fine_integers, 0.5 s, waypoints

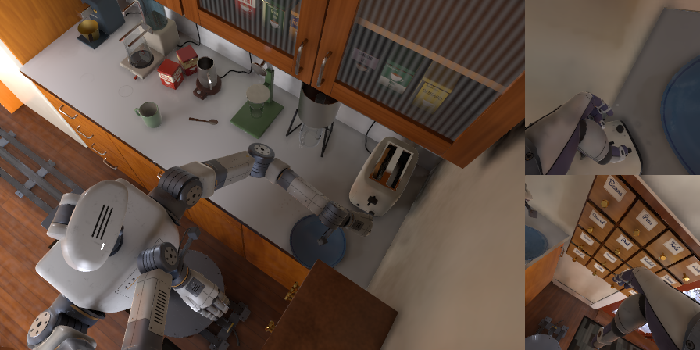R 289 51 345, 0 0 -100, 100 0 0, 96, tips 15 -12 123, 21 106 124, 4 106 125, -13 107 122, -28 104 102. L 550 561 111, -8 56 -82, -100 -3 8, 40, tips 15 -9 124, 15 -84 126, 6 -44 74, -10 -40 66, -22 -39 59. Base. Camera 464 22 1376, -22 36 -91, 83 56 2
28894,5057,34454,-22210,-22209,4,9600,1494,-1206,12305,2111,10567,12423,394,10634,12532,-1255,10671,12162,-2816,10437,10222,55020,56117,11146,-19179,18986,6727,3997,1535,-893,12425,1489,-8427,12570,595,-4353,7403,-984,-4021,6592,-2152,-3871,5870,0,0,0

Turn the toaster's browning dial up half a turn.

28939,5044,34449,-22214,-22209,1,9600,1492,-1200,12307,2112,10562,12425,393,10631,12533,-1256,10666,12164,-2816,10434,10224,52976,52878,15121,-20263,19287,4626,4010,1571,-938,12412,1484,-8421,12572,599,-4367,7432,-992,-3982,6592,-2135,-3879,5898,-5,-1,-1
